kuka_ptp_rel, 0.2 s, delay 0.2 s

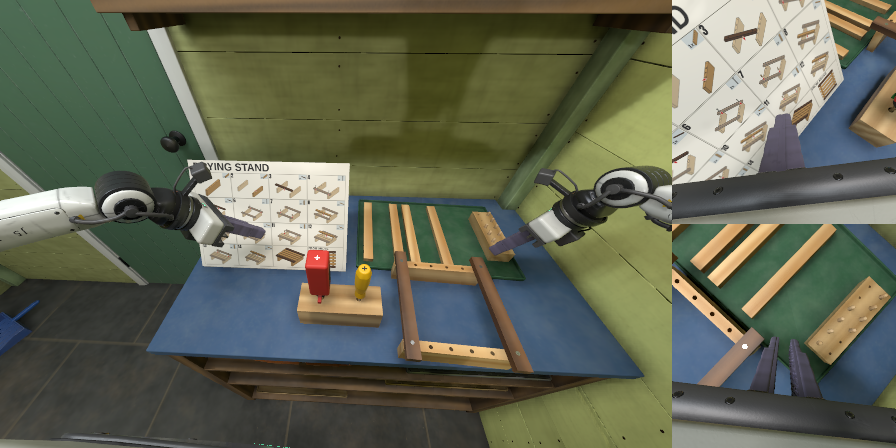R joints 89 65 -100 87 -85 61 -15, 551 -379 908, 28 18 -94, 57 -82 1, 16. L joints 83 73 -93 117 -100 43 5, 510 232 952, 48 -41 -77, -65 -76 0, 0. Torso joints 386. Base. Head 5 45. Camera 151 7 1357, 70 6 -71, 9 -100 0

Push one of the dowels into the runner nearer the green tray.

R: PTP_REL {A1 -1.81, A2 -5.02, A3 0.75, A4 -9.95, A5 -1.25, A6 -3.75, A7 6.28}
L: GRIP(0.1)
